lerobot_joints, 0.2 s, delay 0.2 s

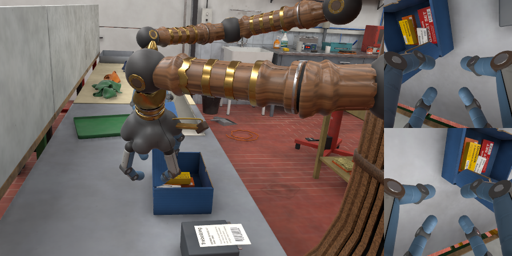R joints 48 75 -91 84 100 -75 -23, 746 -201 192, -6 46 -89, 59 73 34, 63, tips 0 -41 178, 41 0 179, 0 42 178, -42 0 179. L joints 48 74 -89 81 99 -78 -25, 750 206 191, -8 -45 -89, -58 74 -33, 64, tips 0 42 179, 42 0 179, 0 -42 179, -41 0 179. Torso joints 413. Base. Camera 782 987 558, -14 -93 -33, -99 13 6
{"right_j1.pos": 48.5, "right_j2.pos": 75.1, "right_j3.pos": -90.8, "right_j4.pos": 83.5, "right_j5.pos": 100.1, "right_j6.pos": -75.0, "right_j7.pos": -22.7, "right_grip.pos": 32, "right_thumb_x.pos": 0.0, "right_thumb_y.pos": -41.4, "right_thumb_z.pos": 178.3, "right_index_x.pos": 41.2, "right_index_y.pos": 0.2, "right_index_z.pos": 178.6, "right_middle_x.pos": -0.3, "right_middle_y.pos": 41.6, "right_middle_z.pos": 178.2, "right_ring_x.pos": -41.5, "right_ring_y.pos": 0.2, "right_ring_z.pos": 178.7, "left_j1.pos": 47.6, "left_j2.pos": 74.1, "left_j3.pos": -89.1, "left_j4.pos": 81.3, "left_j5.pos": 99.5, "left_j6.pos": -77.5, "left_j7.pos": -24.9, "left_grip.pos": 33, "left_thumb_x.pos": 0.0, "left_thumb_y.pos": 41.6, "left_thumb_z.pos": 178.9, "left_index_x.pos": 41.9, "left_index_y.pos": 0.3, "left_index_z.pos": 178.6, "left_middle_x.pos": -0.1, "left_middle_y.pos": -41.8, "left_middle_z.pos": 179.1, "left_ring_x.pos": -41.5, "left_ring_y.pos": -0.2, "left_ring_z.pos": 178.7, "t1.pos": 413.5, "forward.pos": 0.0, "left.pos": 0.0, "turn_left.pos": 0.0}

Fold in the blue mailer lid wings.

{"right_j1.pos": 48.0, "right_j2.pos": 74.6, "right_j3.pos": -90.9, "right_j4.pos": 85.7, "right_j5.pos": 98.4, "right_j6.pos": -73.4, "right_j7.pos": -18.8, "right_grip.pos": 32, "right_thumb_x.pos": 0.0, "right_thumb_y.pos": -41.5, "right_thumb_z.pos": 178.3, "right_index_x.pos": 41.4, "right_index_y.pos": 0.2, "right_index_z.pos": 178.6, "right_middle_x.pos": -0.3, "right_middle_y.pos": 41.7, "right_middle_z.pos": 178.1, "right_ring_x.pos": -41.7, "right_ring_y.pos": 0.2, "right_ring_z.pos": 178.6, "left_j1.pos": 47.2, "left_j2.pos": 73.7, "left_j3.pos": -89.2, "left_j4.pos": 83.6, "left_j5.pos": 98.0, "left_j6.pos": -76.2, "left_j7.pos": -21.5, "left_grip.pos": 33, "left_thumb_x.pos": 0.0, "left_thumb_y.pos": 42.2, "left_thumb_z.pos": 178.9, "left_index_x.pos": 42.2, "left_index_y.pos": 0.3, "left_index_z.pos": 178.7, "left_middle_x.pos": 0.0, "left_middle_y.pos": -41.9, "left_middle_z.pos": 179.0, "left_ring_x.pos": -41.4, "left_ring_y.pos": -0.1, "left_ring_z.pos": 178.7, "t1.pos": 413.5, "forward.pos": 0.1, "left.pos": -0.2, "turn_left.pos": 0.0}
